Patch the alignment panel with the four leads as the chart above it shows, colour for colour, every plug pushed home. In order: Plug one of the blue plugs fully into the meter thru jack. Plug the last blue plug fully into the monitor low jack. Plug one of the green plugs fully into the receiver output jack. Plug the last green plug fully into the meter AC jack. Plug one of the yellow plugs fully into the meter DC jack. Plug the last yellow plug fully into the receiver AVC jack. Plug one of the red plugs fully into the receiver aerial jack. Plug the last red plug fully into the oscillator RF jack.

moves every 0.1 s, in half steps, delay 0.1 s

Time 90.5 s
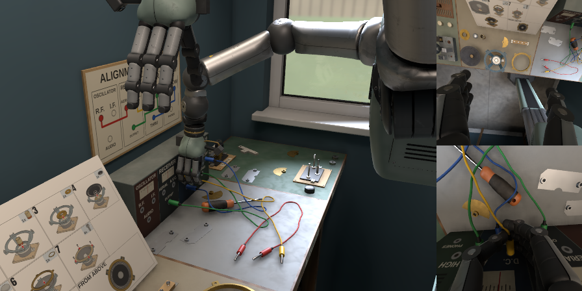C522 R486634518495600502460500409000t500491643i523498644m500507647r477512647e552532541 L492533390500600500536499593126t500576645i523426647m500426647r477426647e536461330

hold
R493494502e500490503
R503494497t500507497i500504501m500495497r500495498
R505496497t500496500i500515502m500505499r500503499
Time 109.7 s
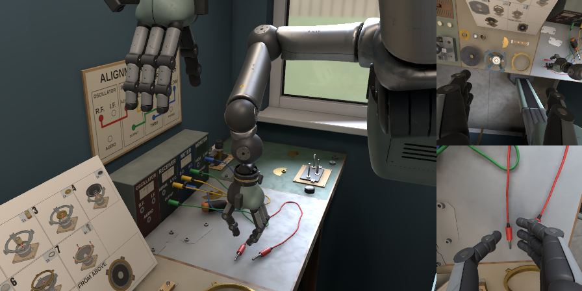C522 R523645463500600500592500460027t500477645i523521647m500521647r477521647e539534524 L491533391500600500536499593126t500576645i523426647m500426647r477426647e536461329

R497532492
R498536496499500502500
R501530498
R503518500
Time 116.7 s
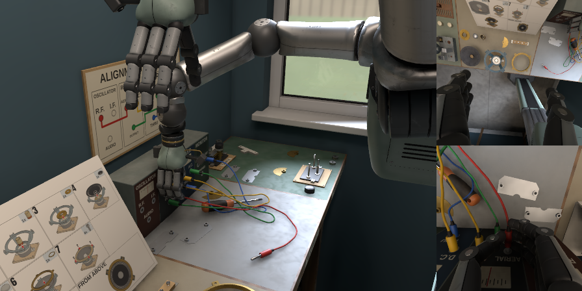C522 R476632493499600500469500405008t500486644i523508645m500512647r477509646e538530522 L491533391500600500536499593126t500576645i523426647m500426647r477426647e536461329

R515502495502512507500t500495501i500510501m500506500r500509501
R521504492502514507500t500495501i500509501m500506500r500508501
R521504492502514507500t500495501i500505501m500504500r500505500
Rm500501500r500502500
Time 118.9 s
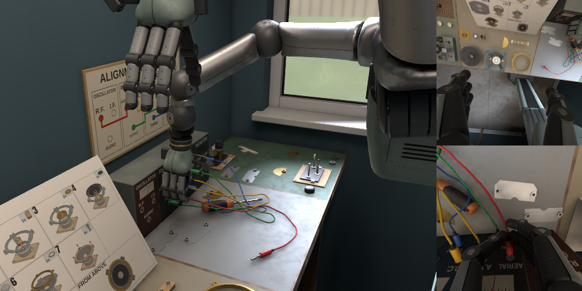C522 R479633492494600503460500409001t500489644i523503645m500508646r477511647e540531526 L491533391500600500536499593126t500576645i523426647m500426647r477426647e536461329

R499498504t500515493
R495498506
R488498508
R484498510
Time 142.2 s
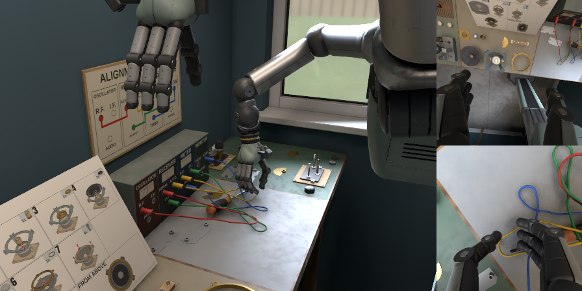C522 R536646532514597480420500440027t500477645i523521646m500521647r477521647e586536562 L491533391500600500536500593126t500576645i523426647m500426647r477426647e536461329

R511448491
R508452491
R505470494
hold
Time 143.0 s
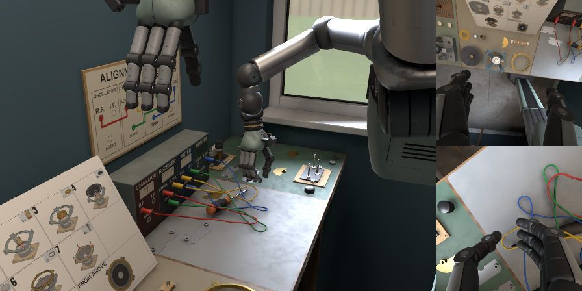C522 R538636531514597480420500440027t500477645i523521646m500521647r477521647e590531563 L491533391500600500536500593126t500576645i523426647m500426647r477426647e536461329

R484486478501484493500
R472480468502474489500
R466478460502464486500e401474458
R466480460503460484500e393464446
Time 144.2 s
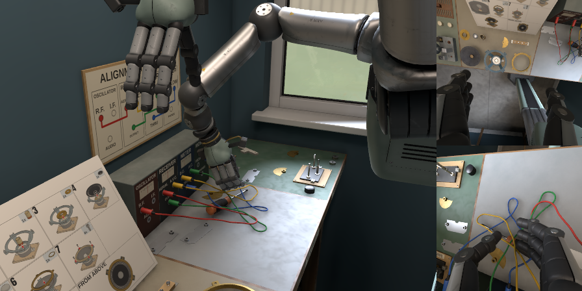C522 R516632512545588516487524404027t500477645i523521646m500521647r477521647e540520524 L491533391500600500536500593126t500576645i523426647m500426647r477426647e536461329

R471514485
R480520499
R486528509
R490528515
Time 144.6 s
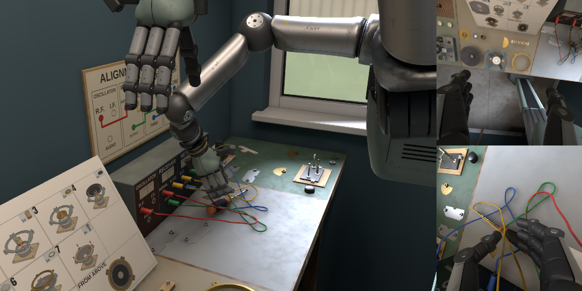C522 R510636510546586521495527404027t500477645i523521646m500521647r477521647e533526511 L491533390500600500536499593126t500576645i523426647m500426647r477426647e536461329

R489524512
R491516511
R493510508
R498508506
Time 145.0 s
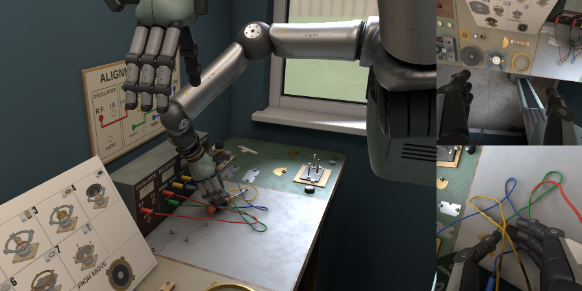C522 R507641512545587521495526404027t500477645i523521646m500521647r477520646e531531508 L491533391500600500536499593126t500576645i523426647m500426647r477426647e536461329

R505508504
hold
hold
Rr500504502
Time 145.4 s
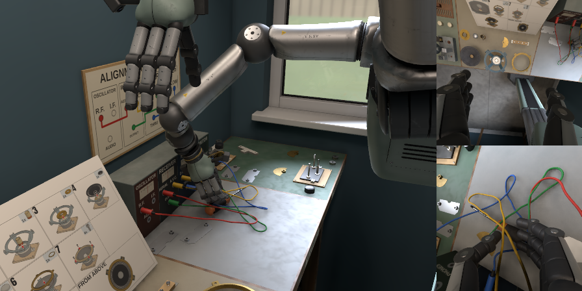C522 R506642512545587521495526404027t500477645i523521646m500521647r477518645e531532507 L491533390500600500536499593126t500576645i523426647m500426647r477426647e536461329

hold
Rr500505502
Rr500506502
Rr500506503
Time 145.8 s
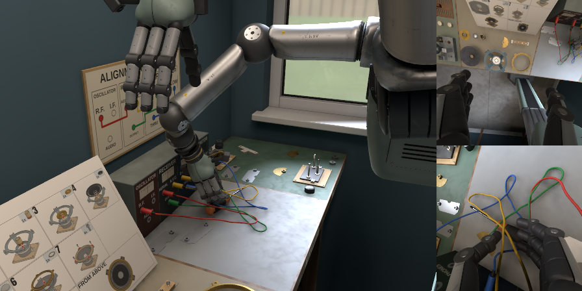C522 R506642512545587521494526404027t500477645i523521646m500521647r477518645e531532508 L491533390500600500536499593126t500576645i523426647m500426647r477426647e536461329

R508502499r500507503
R510500498
R514500496r500508503
R517502493
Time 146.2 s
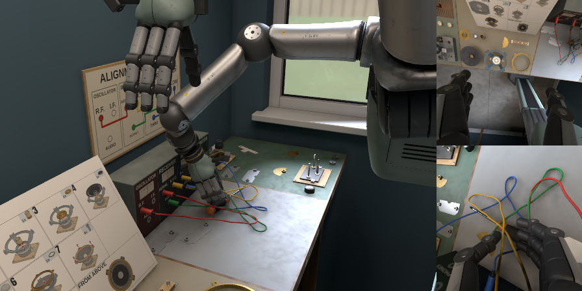C522 R507641512545587521494526404027t500477645i523521646m500521647r477519646e531531508 L491533390500600500536499593126t500576645i523426647m500426647r477426647e536461329

R519502490r500509503
R521504489
R519504490r500510503
R519506490r500511503
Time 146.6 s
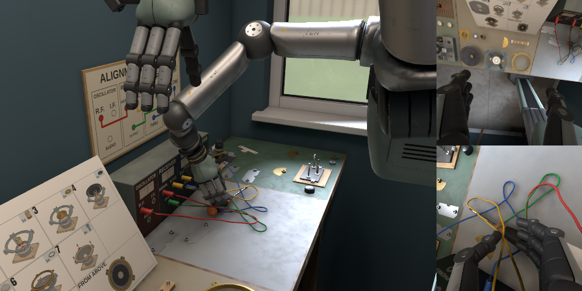C522 R509641510545587521494527404027t500477645i523521646m500521647r477518646e532530510 L491533390500600500536499593126t500576645i523426647m500426647r477426647e536461329

R519508490r500512503
R521508489r500513503
R518508492r500514504
R515508492r500514504
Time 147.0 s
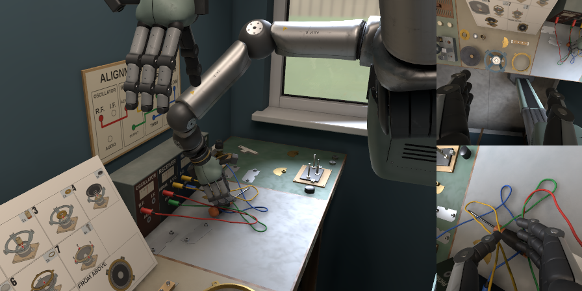C522 R512642507545587521494526404027t500477645i523521646m500521647r477524648e533530511 L491533390500600500536499593126t500576645i523426647m500426647r477426647e536461329

R512504495
Rr500497499
R507494498r500492497
R508486497r500491497
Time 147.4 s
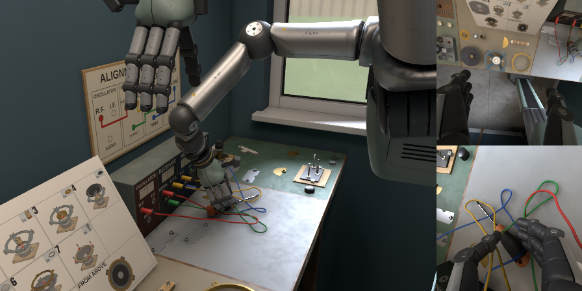C522 R513642507545587521495526404027t500477645i523521646m500521647r477527648e533530512 L491533391500600500536499593126t500576645i523426647m500426647r477426647e536461329

R508476497
R510472495
R507480498r500499500
R504492498
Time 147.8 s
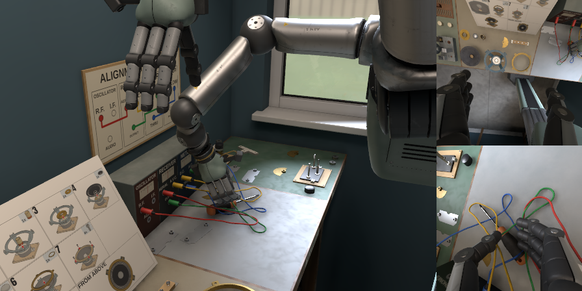C522 R515638506545587521495527404027t500477645i523521646m500521647r477521646e534527513 L491533391500600500536499593126t500576645i523426647m500426647r477426647e536461329

hold
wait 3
R504500501
R505500504
hold
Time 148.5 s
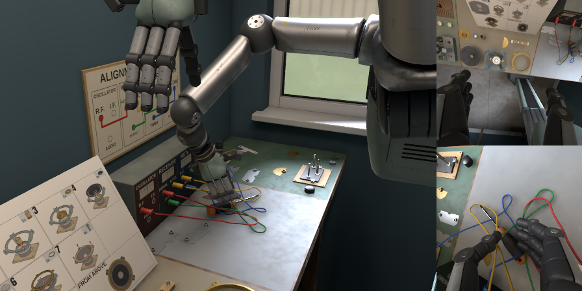C522 R515638506545587521495526404027t500477645i523521646m500521647r477521646e534527514 L491533391500600500536499593126t500576645i523426647m500426647r477426647e536461329

hold
hold
R510482495499500504500t500496500i500504500m500504500r500504500e506482511
R515466489496502507500t500492500i500507500m500507500r500507500e514464526
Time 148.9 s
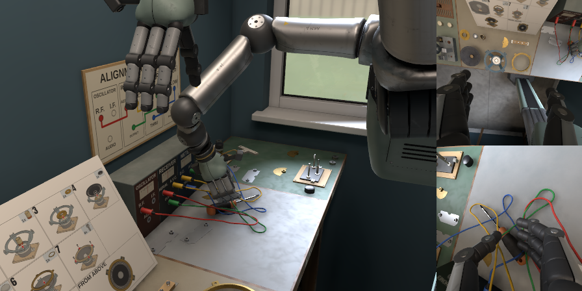C522 R515638506545587521494526404027t500477645i523521646m500522647r477521646e534527514 L491533391500600500536499593126t500576645i523426647m500426647r477426647e536461329

R518458489494508516500t500489500i500510500m500510500r500510500
R518460489493512523500t500488500i500511500m500511500r500511500
R517464486492514527500t500489500i500511500m500511500r500511500
R516464482491514529500m500507500
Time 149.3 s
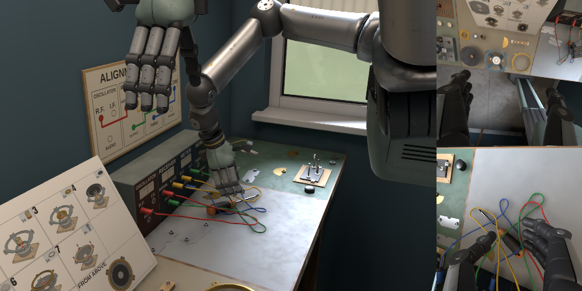C522 R518628502531594514483520403052t500465645i523534646m500534647r477534646e543516528 L491533391500600500536499593126t500576645i523426647m500426647r477426647e536461329

R514466481492514530500
R511468478492514530500
R511468475494514532500
R511468475495514530500
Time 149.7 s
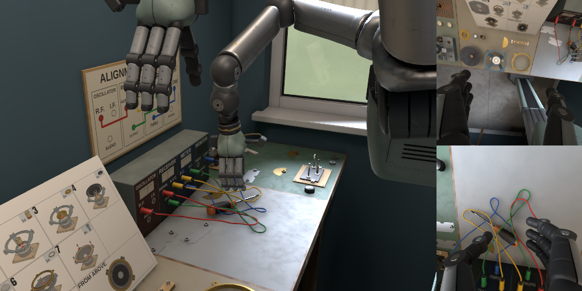C522 R520621497510599506470509405059t500461645i523538646m500537647r477538646e554512540 L491533391500600500536499593126t500576645i523426647m500426647r477426647e536461329

R511470475498512527500
R510472477497510524500
R509478481498508517500e515486508
R506484487499504510500
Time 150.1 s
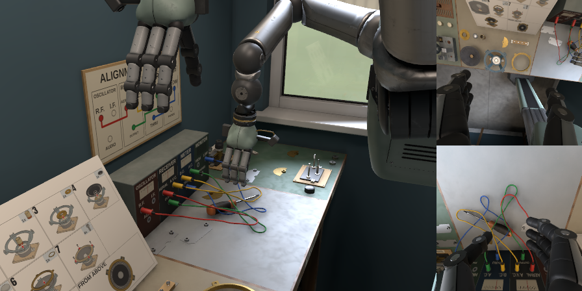C522 R521616493494600504462502408059t500461645i523538646m500537647r477538646e560510544 L491533391500600500536499593126t500576645i523426647m500426647r477426647e536461329

R504490493499502504500
hold
hold
hold
R508508518500490500500t500504500i500497500m500496500r500497500
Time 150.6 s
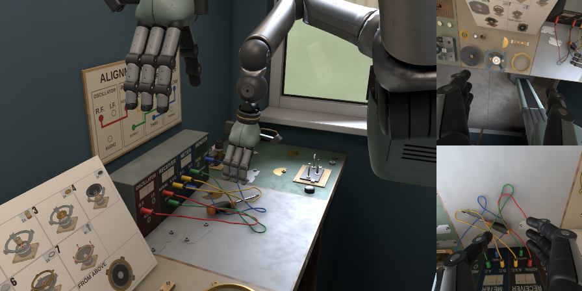C522 R521615492491599504460500408059t500461645i523538646m500537647r477538646e561508545 L491533391500600500536499593126t500576645i523426647m500426647r477426647e536461329

R515518534501480498500t500507500i500493500m500493500r500493500
R520526550500468497500t500510500i500490500m500490500r500490500
R522530559498456496500t500512500i500489500m500489500r500489500
R524534564498448496500t500508500m500493500e557538544
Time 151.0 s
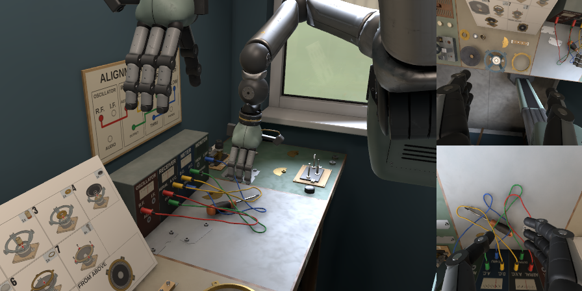C522 R524619500492600502478500402045t500468645i523531646m500530647r477531647e569512552 L491533391500600500536499593126t500576645i523426647m500426647r477426647e536461329

R526536565500444494500t500505499i500498500m500497500r500498500e552538538
R525536562501442493500t500501500i500499500m500499500r500499500e546538530
R524540558501442493500t500504500i500497500m500496500r500497500e540540524
R522548557502442494500t500503500i500499500m500498500r500499500e537546522
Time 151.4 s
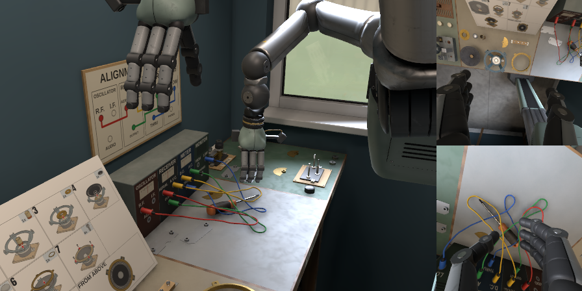C522 R529627514496600499520500402034t500474645i523526646m500525647r477526646e580520559 L491533391500600500536499593126t500576645i523426647m500426647r477426647e536461329

R522554557502444494500t500510497i500495499m500495499r500495499e527544515
R519554548501460496500t500502500i500498500m500498500r500498500
R515548537501474498500t500503500e513530506
R511536523t500507498i500496499m500495499r500496499e513528506
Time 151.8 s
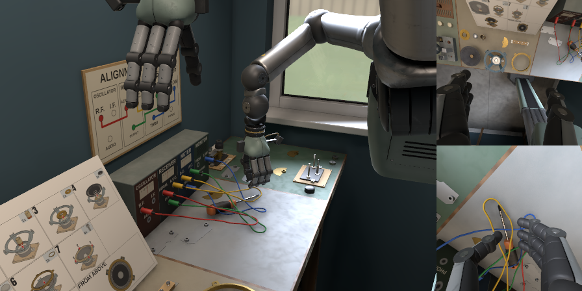C522 R533637524500600499550500413024t500480644i523522646m500521646r477522646e584527561 L491532391500600500536500593126t500576645i523426647m500426647r477426647e536460329

R506518511t500499500i500501500m500500501r500501500e513522503
R503506505502500501500t500497501i500500501m500501500r500499500
hold
hold
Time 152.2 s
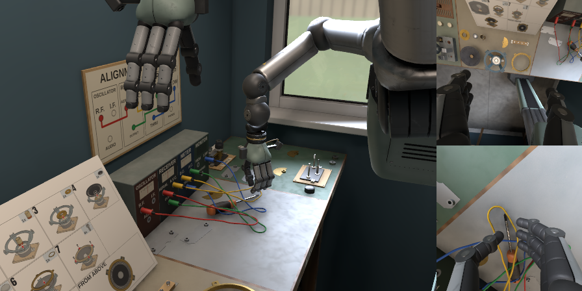C522 R534643528500600500554500416022t500480644i523522646m500520647r477521646e587532562 L491533391500600500536500593126t500576645i523426647m500426647r477426647e536461329

Ri500499500
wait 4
R501498496
hold
R500498497
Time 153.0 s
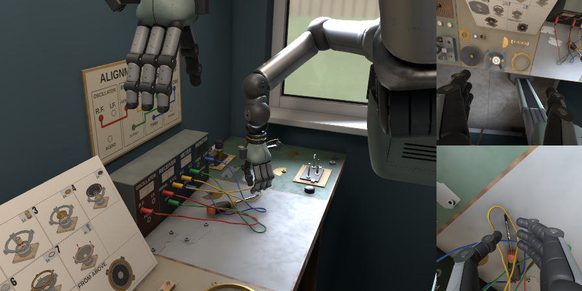C522 R534643528500600500554500416026t500478645i523521647m500521646r477521646e587531562 L491533391500600500536500593126t500576645i523426647m500426647r477426647e536461329

hold
hold
R499510502499496502500
R495522503497492503500
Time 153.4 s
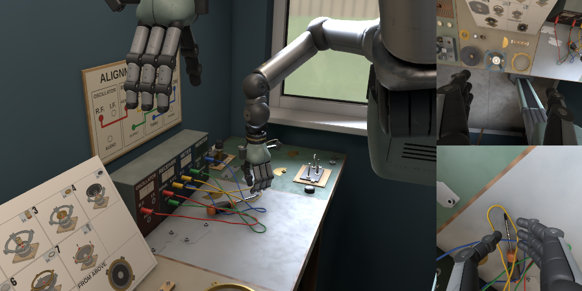C522 R533644528499600500555500417026t500478645i523521647m500521646r477521646e586532562 L491533391500600500536500593126t500576645i523426647m500426647r477426647e536461329

R495534503496490505500
R496540502497492503500
R500532500499496502500
R500520500
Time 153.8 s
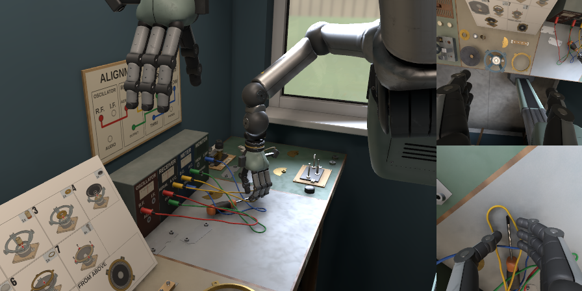C522 R532651528498600498560499420026t500478645i523521647m500521646r477521646e585536561 L491533391500600500536500593126t500576645i523426647m500426647r477426647e536461329

R503510500
R503504500r500501501
Rt500499500
Rm500501501
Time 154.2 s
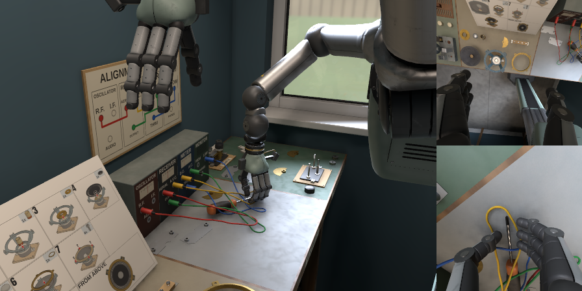C522 R532652528497600497560499420025t500478645i523521647m500521646r477520646e586536561 L491533391500600500536499593126t500576645i523426647m500426647r477426647e536461329

Rt500501500i500498500m500500501r500500501
Rt500505500i500495500m500497501r500496501
Ri500495500
Rt500505500i500494500m500496501r500495500
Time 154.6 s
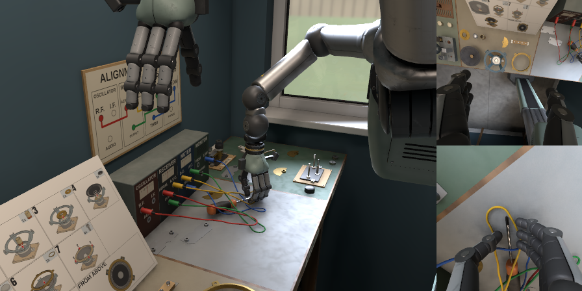C522 R532652528498600497560499420022t500481645i523518647m500519646r477518647e586536561 L491533391500600500536499593126t500576645i523426647m500426647r477426647e536461329

Rt500505500i500494500m500496500r500494500
Rt500504500i500494500m500495500r500494500
Rt500504500i500494500m500501500r500494500
Rt500505500i500494499r500494499
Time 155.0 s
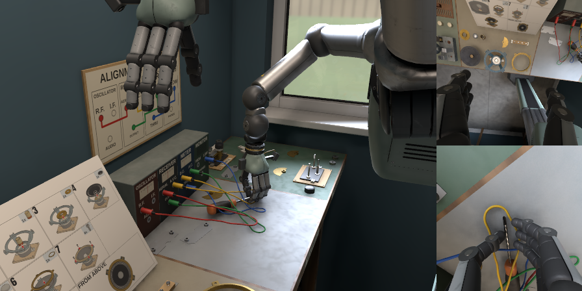C522 R532652528498600497560499420017t500485645i523512647m500519646r477513647e586536561 L491533391500600500536499593126t500576645i523426647m500426647r477426647e536461329

Ri500494499r500494499
Rt500505500i500493499r500495499
Rt500499500r500500501
Rt500499500i500493499m500501501r500501500
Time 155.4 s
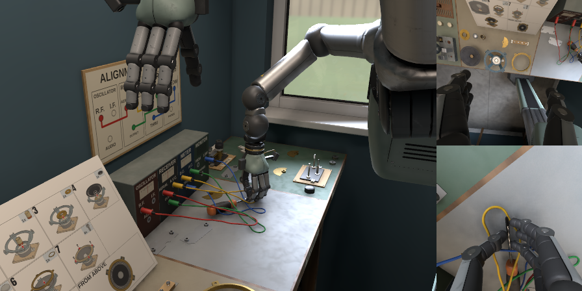C522 R532652528498600497560499420013t500488645i523510647m500519646r477508647e585536561 L491533391500600500536499593126t500576645i523426647m500426647r477426647e536461329

Ri500493499
Ri500493499
Rt500504499i500497499m500498500r500497500
Rt500509497i500495498m500496499r500495499
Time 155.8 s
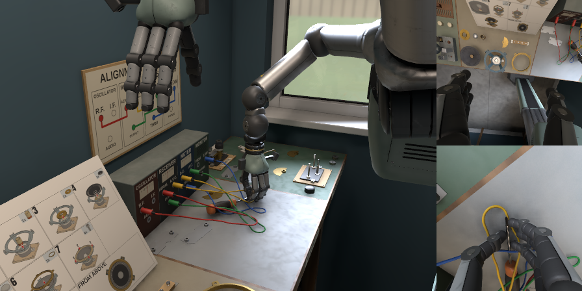C522 R532652528498600498559499420016t500487645i523507647m500520647r477508647e585536561 L491533391500600500536499593126t500576645i523426647m500426647r477426647e536461329

Rt500513494i500493496m500493497r500493497
Rt500513494i500492497m500494498r500492497
hold
Ri500491497
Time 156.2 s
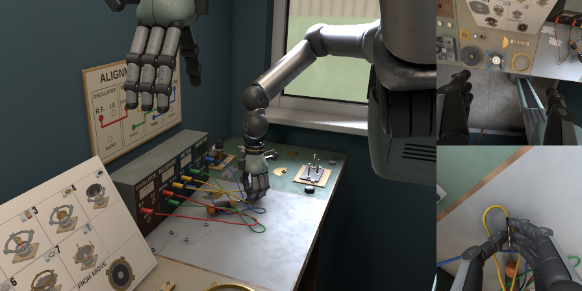C522 R532652528498600498560499420007t500490644i523508647m500514645r477508647e585536561 L491533391500600500536499593126t500576645i523426647m500426647r477426647e536461329

hold
hold
R502498501
R502494501
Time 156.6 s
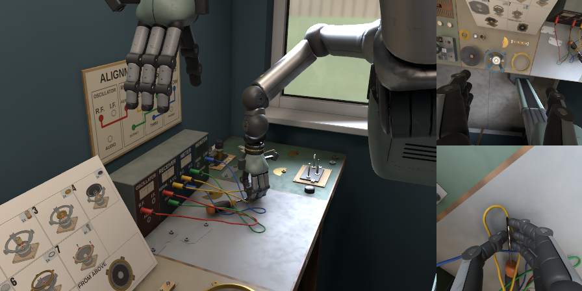C522 R532652528498600498560499420006t500490644i523508647m500513645r477508647e585536561 L491533391500600500536499593126t500576645i523426647m500426647r477426647e536461329

R497494503500496503500
R492496506500492503500
R486498509500488500500t500501500i500497499m500502501r500497499
R481498513500484500500t500499501i500499500
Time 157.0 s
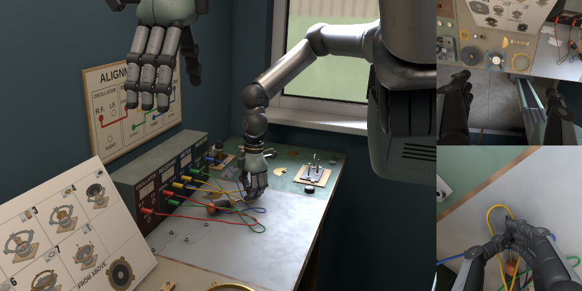C522 R531652529497600498563500422000t500496642i523502645m500513645r477506646e586536562 L491533391500600500536500593126t500576645i523426647m500426647r477426647e536461329

R479498511500480500500m500502501
R479500511500480500500
R482500511500478500500
R484500512500480500500
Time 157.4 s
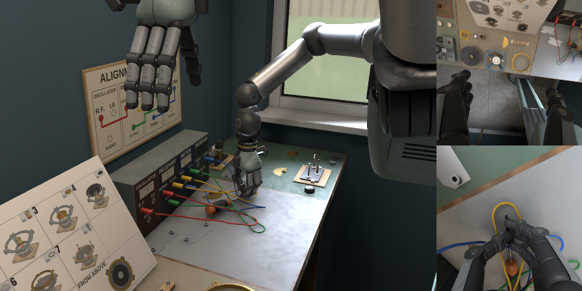C522 R527651532498600497573499432002t500495642i523501645m500515646r477505646e583535560 L491533391500600500536500593126t500576645i523426647m500426647r477426647e536461329

R482500511500480500500
R481500513500480500500
R480500514502480501500
R480500514502480501500e487506494
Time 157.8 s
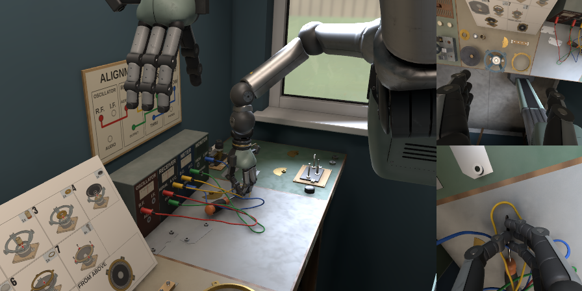C522 R522651535499600497584500446003t500495642i523501645m500515646r477504646e579535559 L491533391500600500536500593126t500576645i523426647m500426647r477426647e536461329

R485502511499484502500e493510496
R492500506499492502500e494508498
R496500505
hold
